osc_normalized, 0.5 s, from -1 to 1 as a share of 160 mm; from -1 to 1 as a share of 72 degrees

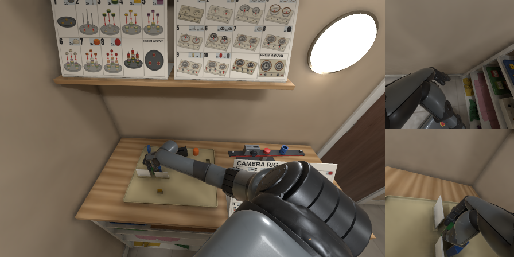R 622 -173 926, -6 22 -97, 96 27 0, 14, tips 17 28 123, 24 53 124, 6 65 125, -13 40 63. L 245 303 725, 26 -76 -60, -49 -64 59, 96, tips 17 13 122, 29 -106 123, 6 -107 125, -18 -107 121. Base. Head -40 42. Camera 114 -54 1656, 57 -48 -67, -64 -77 0

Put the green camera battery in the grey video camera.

[0.002, 0.000, 0.079, 0.000, 0.000, 0.000, 1.00, -0.004, 0.021, -0.005, 0.000, -0.010, -0.005, 0.000, -0.019, -0.006, -0.001, 0.003, -0.023, 0.000, 0.000, 0.000, 0.000, 0.000, 0.000, -1.00, 0.000, 0.000, 0.000, 0.000, 0.000, 0.000, 0.000, 0.000, 0.000, 0.000, 0.000, 0.000, 0.000, 0.000, 0.000, 0.000, 0.000]
